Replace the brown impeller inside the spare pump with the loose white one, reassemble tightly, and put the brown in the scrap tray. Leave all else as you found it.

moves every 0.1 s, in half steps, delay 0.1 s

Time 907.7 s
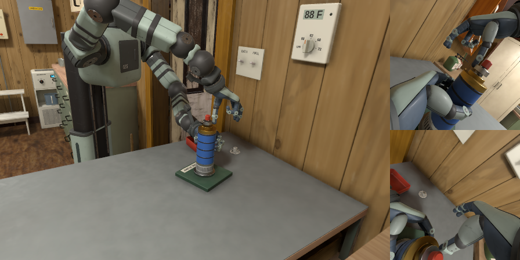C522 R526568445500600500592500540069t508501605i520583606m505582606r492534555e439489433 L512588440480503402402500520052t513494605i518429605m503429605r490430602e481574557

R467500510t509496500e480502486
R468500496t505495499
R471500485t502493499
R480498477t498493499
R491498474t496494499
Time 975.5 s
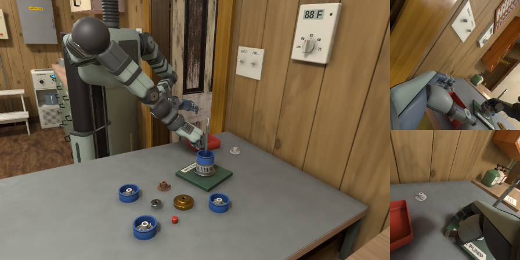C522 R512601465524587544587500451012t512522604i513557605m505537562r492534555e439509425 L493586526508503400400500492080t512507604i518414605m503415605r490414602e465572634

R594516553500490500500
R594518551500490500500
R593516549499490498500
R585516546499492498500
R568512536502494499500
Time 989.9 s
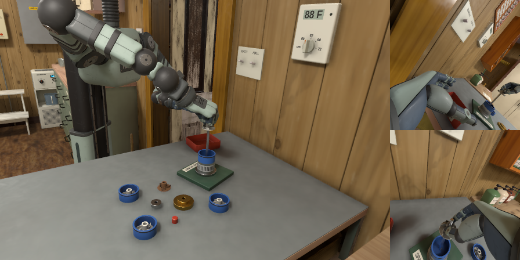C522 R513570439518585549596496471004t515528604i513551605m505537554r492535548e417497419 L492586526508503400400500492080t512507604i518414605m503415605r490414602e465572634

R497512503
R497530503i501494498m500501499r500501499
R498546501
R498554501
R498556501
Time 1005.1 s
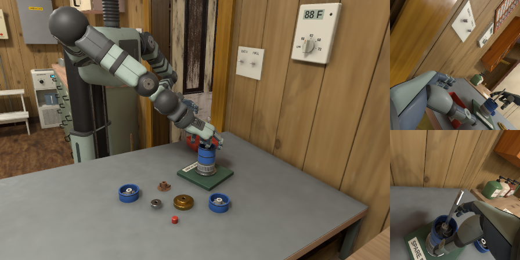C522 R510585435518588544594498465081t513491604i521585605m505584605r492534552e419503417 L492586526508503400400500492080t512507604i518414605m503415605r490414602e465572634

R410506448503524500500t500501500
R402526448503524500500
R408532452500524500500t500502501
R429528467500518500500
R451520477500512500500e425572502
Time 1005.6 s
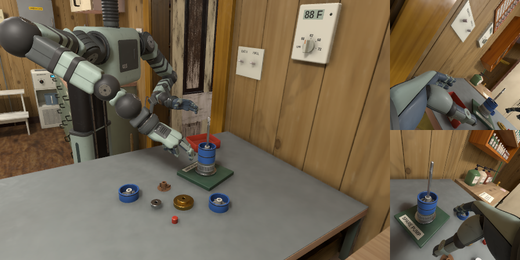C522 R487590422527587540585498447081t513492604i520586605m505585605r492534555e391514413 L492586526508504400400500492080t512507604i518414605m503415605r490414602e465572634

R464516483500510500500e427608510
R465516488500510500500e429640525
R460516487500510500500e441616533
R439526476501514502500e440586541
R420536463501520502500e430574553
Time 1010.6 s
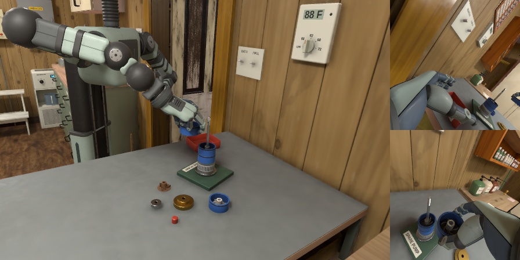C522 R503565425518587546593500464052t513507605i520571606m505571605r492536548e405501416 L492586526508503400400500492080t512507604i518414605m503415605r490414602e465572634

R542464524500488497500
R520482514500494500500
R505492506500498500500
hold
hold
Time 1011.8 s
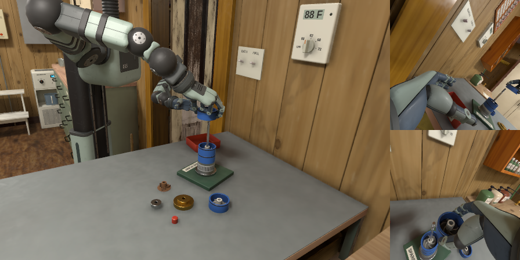C522 R511559429515587548596500471052t513507605i520571606m505571605r492536548e411497417 L492586526508503400400500492080t512507604i518414605m503415605r490414602e465572634

hold
R502500514
R504502529500500497500
R507502539
R507502539
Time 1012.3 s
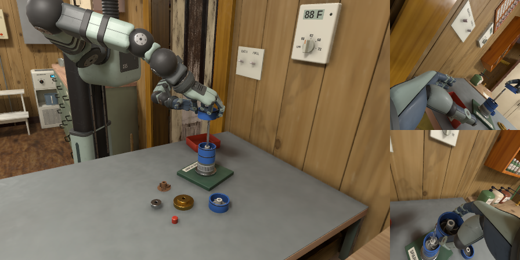C522 R512559434516586548596499471052t513507605i520571606m505571605r492536548e412497418 L492586526508504400400500492080t512507604i518414605m503415605r490414602e465572634

R506502532502500499500
R503502521
R499504511
R500504506
R500506503
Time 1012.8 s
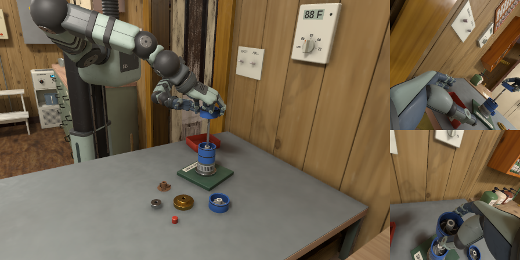C522 R513560439516586549596498471052t513507605i520571606m505571605r492536548e414497418 L492586526508503400400500492080t512507604i518414605m503415605r490414602e465572634

R500504503
R498504501
R497504500
R497504500
hold
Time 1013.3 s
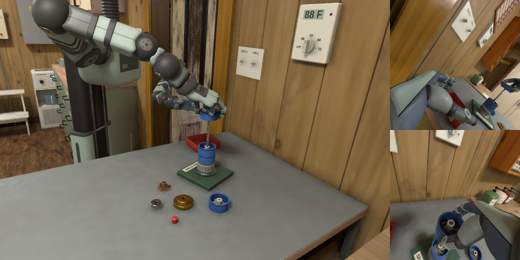C522 R513562439516586549596498471052t513507605i520571606m505571605r492536548e415498418 L492586526508503400400500492080t512507604i518414605m503415605r490414602e465572634

hold
hold
R497502500
R497508500
R498522501
R498536501
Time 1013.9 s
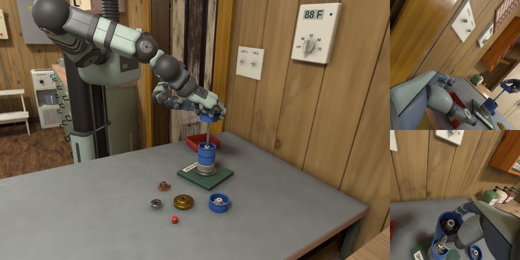C522 R513566439516586549596499471052t513507605i520571606m505571605r492536548e415499418 L492586526508503400400500492080t512507604i518414605m503415605r490414602e465572634

R498548501
R498554501
R498560501e516534494
R497558503e516536494
R497552500e516528497
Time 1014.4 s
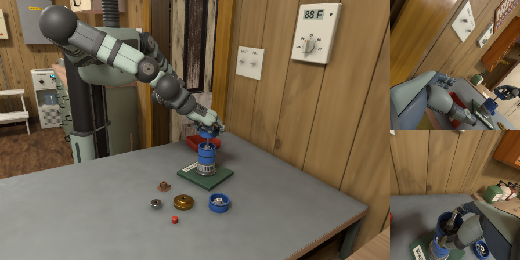C522 R513579439516586549596499471052t513507605i520571606m505571605r492536548e419506416 L492586526508503400400500492080t512507604i518414605m503415605r490414602e465572634

R498540501e516518500
R498528501e510516499
R497516503e508508501
hold
hold
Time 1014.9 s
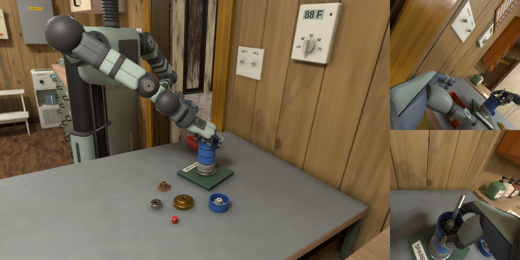C522 R513586439516586548596498471052t513507605i520571606m505571605r492536548e421509416 L492586526508503400400500492080t512507604i518414605m503415605r490414602e465572634

hold
R498500501t500513499i500494499m500493499
Rt500505500i500498500m500498500
Rt500499500i500501500m500501500
hold
Ri500501500m500501500
R498496501t500499500m500501500
R498482501t500497500i500503500m500503500
R499466498502502499500t499493500i500507500m500506500r500499502
R496456483500508500500t499491500i500510500m500509500r500499504
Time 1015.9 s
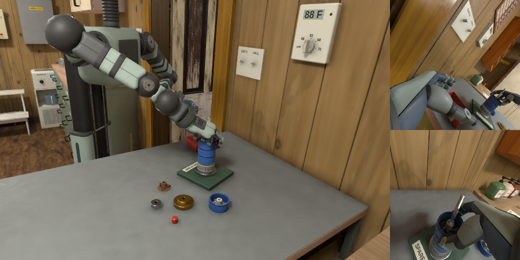C522 R513583438516586549596498471062t513502605i520577606m505576605r492535548e420507416 L492586526508503400400500492080t512507604i518414605m503415605r490414602e465572634

R494458460500516500500t499491500i500509500m500509500r500499505
R499482435500524500500r500499505
R503514415498528501500m500503500
R509542413498528501500r500500502
R514558419498528501500
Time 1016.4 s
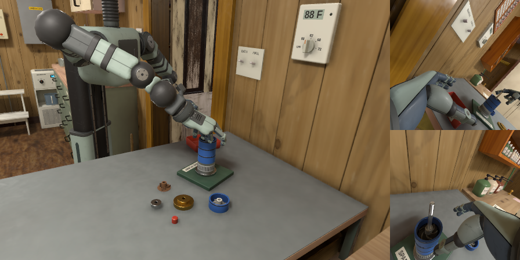C522 R514581423524586545589499454080t512493604i520586605m505585605r492534554e418508416 L492586526508503400400500492080t512507604i518414605m503415605r490414602e465572634

R516566427498530501500r500500501
R516570433500530500500
R516568439500528500500
R515564442498526501500
R513550454498522501500
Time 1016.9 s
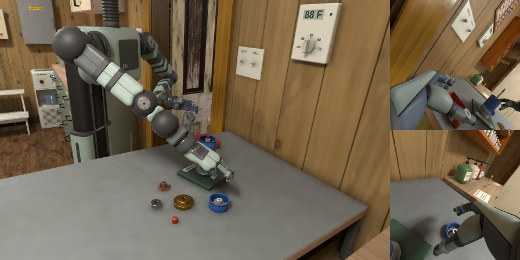C522 R519599404534586537574500433080t512493604i520586606m505585605r492534555e428518417 L492586526508504400400500492080t512507604i518414605m503415605r490414602e465572634

R511534470499514498500
R504516486499508498500
hold
R498496501
hold
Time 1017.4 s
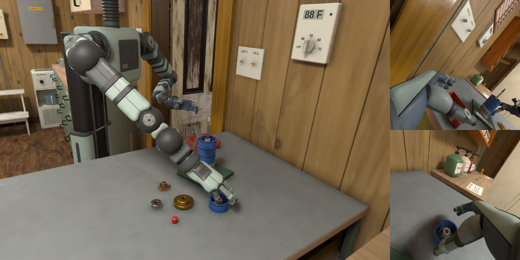C522 R521605398537587533567499426080t512493604i520586606m505585605r492534555e431522419 L492586526508503400400500492080t512507604i518414605m503415605r490414602e465572634

R498498501
hold
hold
R497510503t500502500m500498500
R497522503t500506500i500497500m500495500
R498530504t500509500i500493500m500492500
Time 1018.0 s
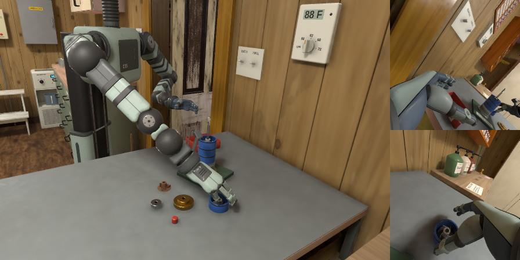C522 R521609398537587533567499426073t513497605i520583606m505582605r492534555e432524419 L492586526508503400400500492080t512507604i518414605m503415605r490414602e465572634

R500528503t500510500i500491499m500490500
R498524504t500510500i500491499m500489500
R497518503t500505500i500491500m500495500
R497510503t500505500i500495500m500495500
Rt500503500i500499500m500499500
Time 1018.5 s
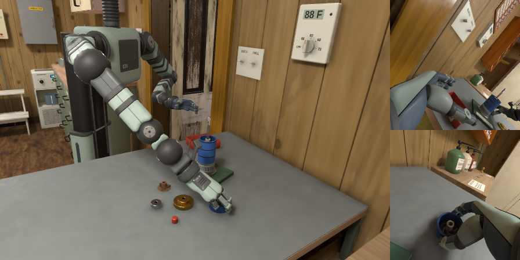C522 R521613398537587533567499426054t513506604i520572605m505572605r492534555e434528420 L492586526508503400400500492080t512507604i518414605m503415605r490414602e465572634

Rt500510500i499496500m500496499r500500499
Rt500517499i499493500m500493499r500500497
Rt500519498i499491500m500491499
Ri499491500r500500498
Rm500491499r500500498
Rr500500498
R498498501r500500498
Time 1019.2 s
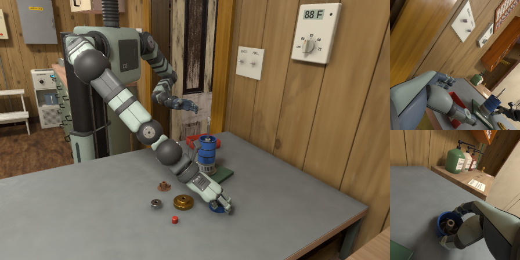C522 R521614398538587533567499426052t513508605i520572605m505571605r492534551e434528420 L492586526508503400400500492080t512507604i518414605m503415605r490414602e465572634

R498482501500498500500
R497460505500494500500r500500498
R493432517500486500500
R488412532500478500500e466446485
R483404544500474500500r500501499e456444486
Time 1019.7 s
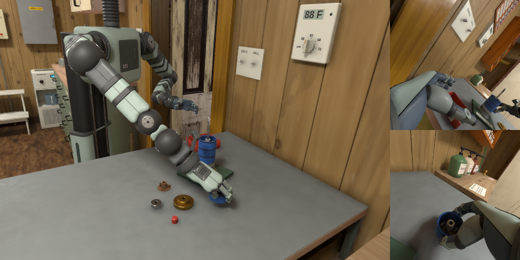C522 R519602401534587537574499433052t512508605i520572605m505572605r492534549e429519418 L492586526508503400400500492080t512507604i518414605m503415605r490414602e465572634

R481404551500474500500
R481406554500474500500
R482408555500474500500r500501499
R480408557500472500500
R479408558498472501500
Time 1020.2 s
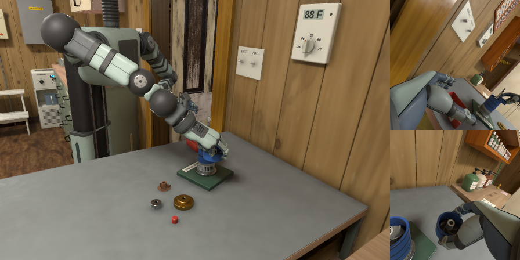C522 R514577415525587544588499452052t512508605i520572605m505572605r492536547e417505416 L492586526508503400400500492080t512507604i518414605m503415605r490414602e465572634

R482412558500474503500
R483420557501476502500
R487438549500480500500
R492458536500486500500
R496478522
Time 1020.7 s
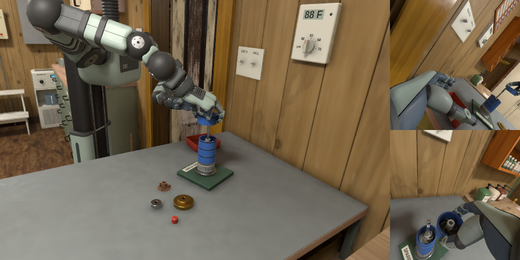C522 R511559429515587547596500471052t512508605i520572605m505572605r492536547e412497418 L492586526508503400400500492080t512507604i518414605m503415605r490414602e465572634

hold
hold
hold
hold
R502500514
R505502527
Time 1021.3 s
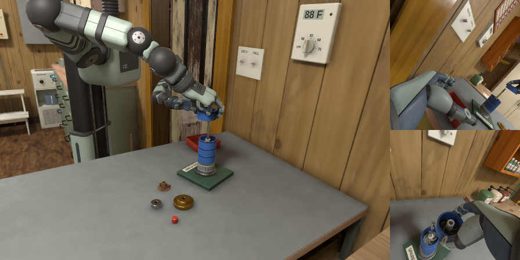C522 R511559430515587548596500471052t512508605i520572605m505572605r492536547e412496418 L492586526508503400400500492080t512507604i518414605m503415605r490414602e465572634

R507502539
R507502539e514502501
R505500530
R503502519
R501502513
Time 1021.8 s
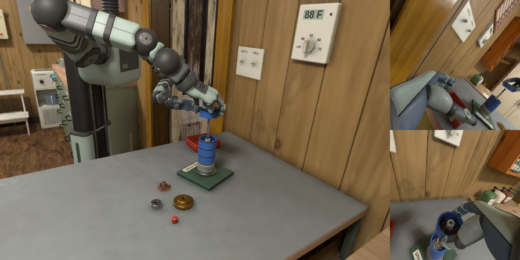C522 R513560438514587547596500471052t512508605i520572605m505572605r492536547e414496418 L492586526508503400400500492080t512507604i518414605m503415605r490414602e465572634

R500504506
R500504503
R498506501
R498506501t502518498r500501499
R497506503
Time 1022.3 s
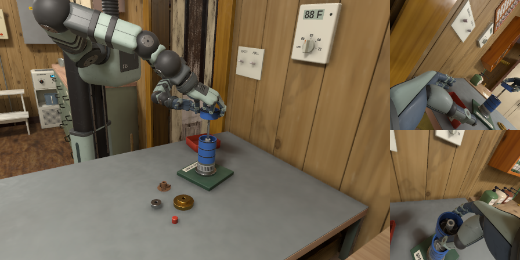C522 R513561439515587548596500471052t513508605i520572605m505572605r492536547e415497418 L492586526508503400400500492080t512507604i518414605m503415605r490414602e465572634

hold
hold
hold
R498502501
R498508501
R497522500
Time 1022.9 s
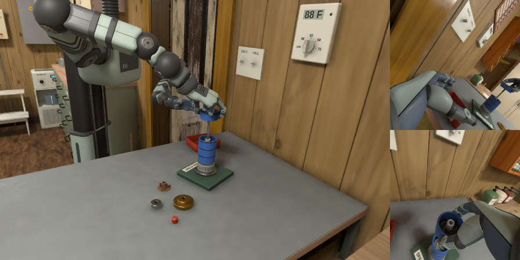C522 R513563439515587548596500471052t513508605i520572605m505572605r492537546e415497418 L492586526508503400400500492080t512507604i518414605m503415605r490414602e465572634

R498534501
R498548501
R498554501
R498552501
R498542501
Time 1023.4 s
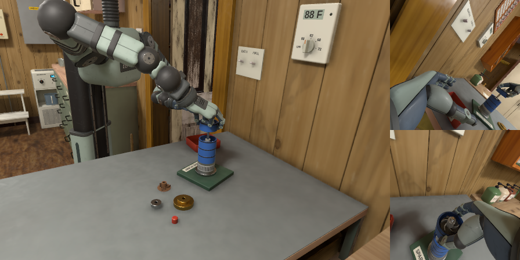C522 R513575439514587548596500471052t513508605i520572605m505572605r492537546e419502417 L492586526508504400400500492080t512507604i518414605m503415605r490414602e465572634

R498528501
R498516501
hold
hold
hold
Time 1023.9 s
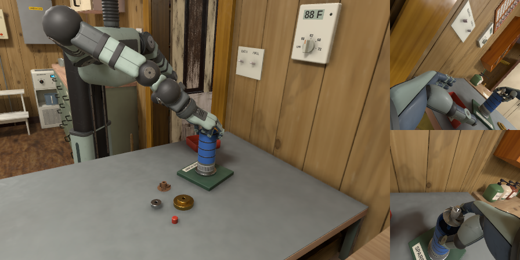C522 R513579439515587547596499471052t513507605i520572606m506572605r492537546e420504417 L492586526508503400400500492080t512507604i518414605m503415605r490414602e465572634

Rt500514499i499493500m500493499
R497500503t500505500i500498500m500498500
Rt500499500i500501500m500501500
R498500501
Ri500501500m500501500
R498496501t500499500i500501500m500501500
R497480503t500497500i500503500m500503500
R496464498498502501500t499493500i500506500m500506500r500499502
R489458481493506504500t499491500i500509500m500509500r500499504
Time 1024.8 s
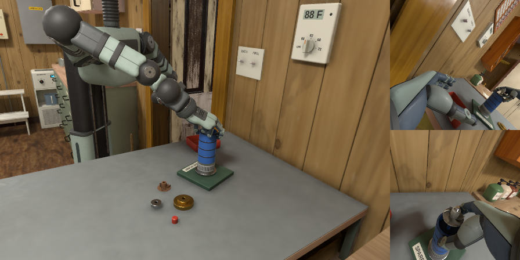C522 R513577438515587547596500471059t514504605i520575606m506575605r492537546e419502417 L492586526508503400400500492080t512507604i518414605m503415605r490414602e465572634

R480468459487512506500t499491500i500509500m500509500r500499504
R470500438479518510500r500499505
R464534425476522513500r500499504
R466560424475522514500t500499500r500499504
R470574428475522514500e517518498
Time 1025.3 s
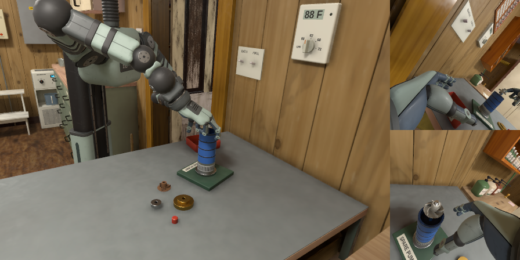C522 R506579421512595529589502455080t512493604i520586605m506585605r492534554e416499418 L492586526508503400400500492080t512507604i518414605m503415605r490414602e465572634

R472580437475522514500e528524499
R472580440475524514500
R473578441475524514500
R473574444476520513500
R479558457482516510500
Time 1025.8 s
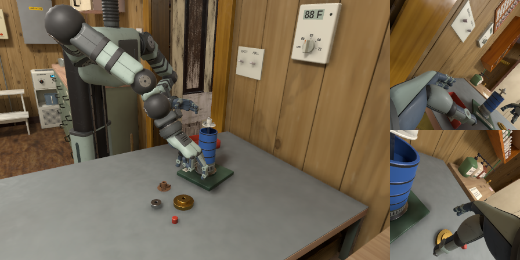C522 R499599406504600508579502439080t512493604i520586605m506585605r492534555e425505418 L492586526508504400400500492080t512507604i518414605m503415605r490414602e465572634

R484540469487512506500
R491520484
hold
hold
hold
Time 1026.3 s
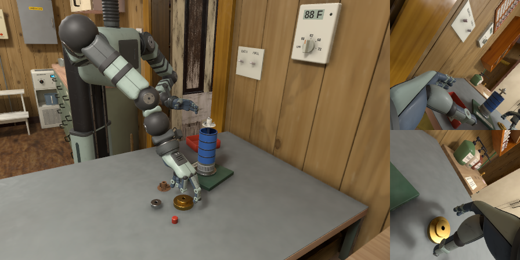C522 R497607399500600500575500434080t512493604i520586605m506585605r492534555e428508419 L492586526508503400400500492080t512507604i518414605m503415605r490414602e465572634

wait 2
R498498501
R498504501t500504500i499498500m500497500
R497518503t500507500i499495500m500493500
R497528503t500510500i500492500m500490500
R497528503t500510500i500491500m500489500
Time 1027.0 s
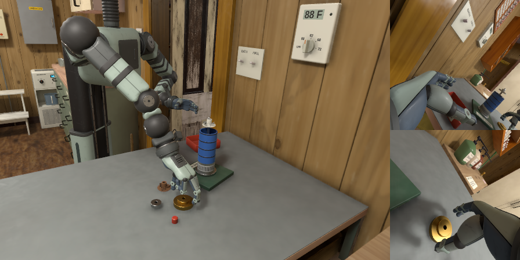C522 R496610399500600500575500434067t513500605i520580606m506578605r492534555e429510419 L492586526508503400400500492080t512507604i518414605m503415605r490414602e465572634

R497526503t500511500i500490500m500489500
R497522503t500505500i500491500m500495500
R497514503t500504500i500498500m500496500
R498506501t500501500i500502500m500499500
R498502501t501511499i500497499m500494499r500500499
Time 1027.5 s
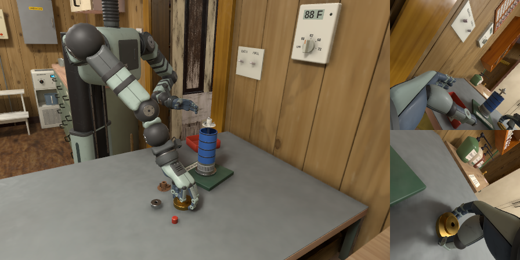C522 R496615400501600500575499434052t513507605i520572606m506570605r492534555e431513419 L492586526508503400400500492080t512507604i518414605m503415605r490414602e465572634

Rt501522497i499490499m499489498r500500497
Rt502530494i499486498m499485496
Ri499487499r500500498
Ri499486498m500484496r500500498
Rt501526495i499487499m500485497r500500498
Rt501523496i500488499m500487497r500500498
R498488501t501519497i500491499m500489498r500500498
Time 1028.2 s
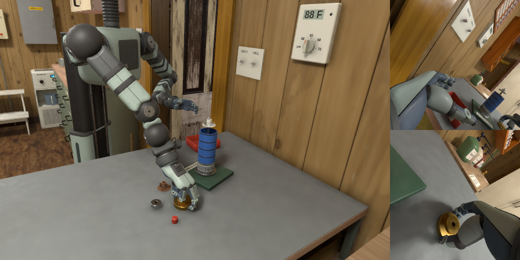C522 R496615400500600500575500434048t513509604i519570605m505569605r492534551e431513419 L492586526508503400400500492080t512507604i518414605m503415605r490414602e465572634

R500470503500498500500t501516498i500493499m500491498r500500498
R505444512500492500500t500515499i499494500m500491499r500501498
R509422526500486500500t500514499m500492499e476456500
R516406539499482498500t500514499e476450503
R521400548499480498500t501518498i500492500m499490498r500501499e480448507
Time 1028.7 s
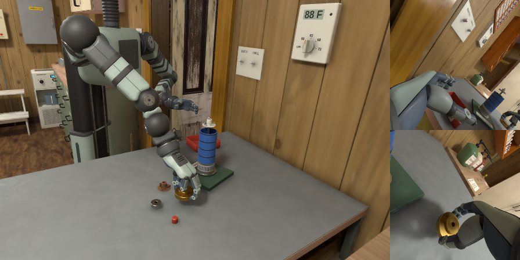C522 R498603403500600500579500439049t512508605i520570605m506569605r492535548e426504419 L492586526508504400400500492080t512507604i518414605m503415605r490414602e465572634

R523402554500478500500t501522496i500490499m499488497
R524406556498478501500t502528494i499487498m499485496
R524408556498478501500t502527495
R523408557500478500500t501525496i499489499m500487497
R523408557500478500500t501522496i500490499m500488497
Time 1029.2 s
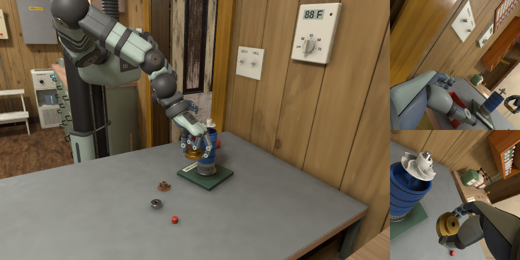C522 R504579417500600499590499456048t512509605i520569605m505569605r492536547e423490424 L492586526508503400400500492080t512507604i518414605m503415605r490414602e465572634

R524412556500480500500t501520497i500492499m500489498
R520426551501482502500t501518497i500493499m500490498
R517444541500486500500t501516498m500491498
R508466525500492500500i499493500
R502486511
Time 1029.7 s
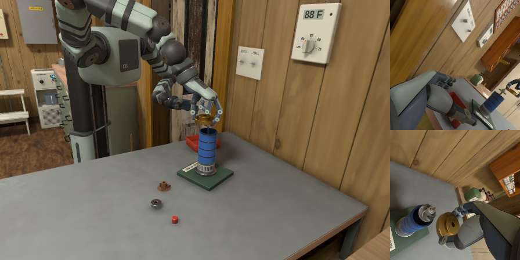C522 R510560429500600499596499471049t512508604i520570605m506569605r492536547e423482429 L492586526508503400400500492080t512507604i518414605m503415605r490414602e465572634

hold
Rt501518498m500490498
Rt501519497i499492499
Rt501520497i499491499m500489498
hold
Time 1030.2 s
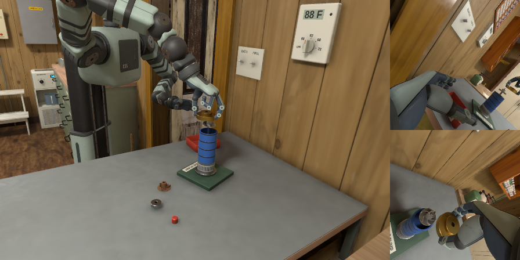C522 R510560430500600500596500471049t513508604i519570605m506569605r492536547e423482429 L492586526508503400400500492080t512507604i518414605m503415605r490414602e465572634

hold
R502496514t501519498
R506498529e515502505
R510500539503500500500e521502509
R508500540t501519498i500493500m499490498
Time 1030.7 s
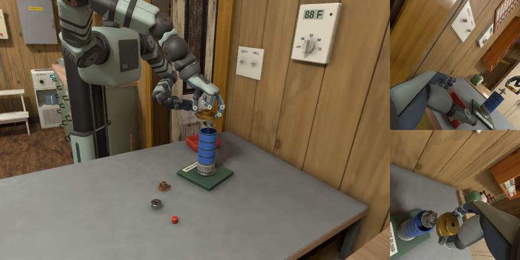C522 R512560434500600500596500471049t513508605i519569605m506569605r492536547e426482430 L492586526508503400400500492080t512507604i518414605m503415605r490414602e465572634

R508498533
R503500521
R501502513t501521497i499491499m500489498
R500502506t501522496i499490499m500488497
R498502501
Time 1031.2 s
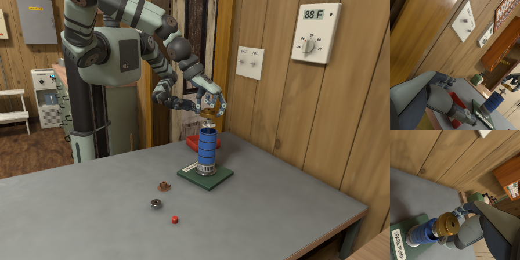C522 R513561439500600501596500471049t513508605i520570606m505569606r492536547e429481432 L492586526508503400400500492080t512507604i518414605m503415605r490414602e465572634

R499502498
R500504500t501521497
R498504501
Rt500519498i500492499m500490498
Rt500517498i500493499
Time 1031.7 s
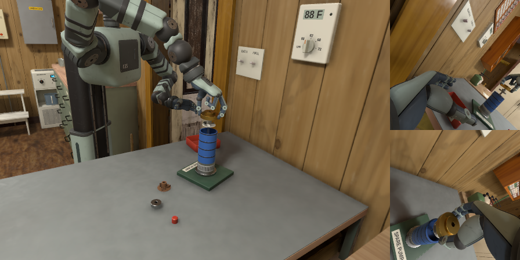C522 R514563439500600501596500471049t513508604i520569606m505569605r492536547e429482432 L492586526508503400400500492080t512507604i518414605m503415605r490414602e465572634

Rm500491498
Rt501517498
R497498503
R497506503
R498514501
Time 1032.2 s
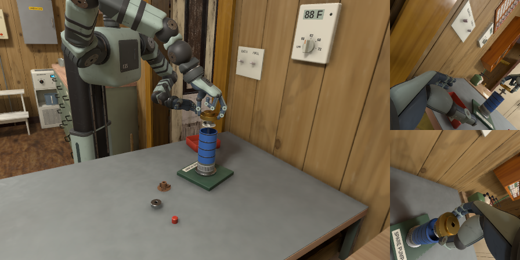C522 R514564439500600501596500471049t512508604i520570605m506569605r492536547e429482432 L492586526508503400400500492080t512507604i518414605m503415605r490414602e465572634

R497520500
R497522500
R497530503
R497536503
R498528501
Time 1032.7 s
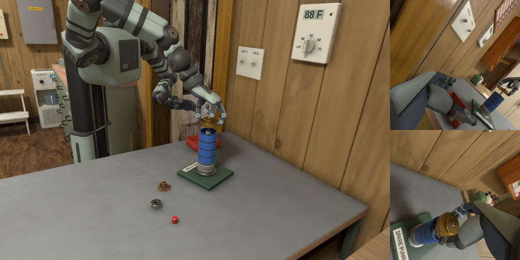C522 R514570439500600501596500471049t512508604i520570605m506569605r492536547e432485431 L492586526508503400400500492080t512507604i518414605m503415605r490414602e465572634

R497516500
Rt502518498m499490498
R497500503
hold
R498498501
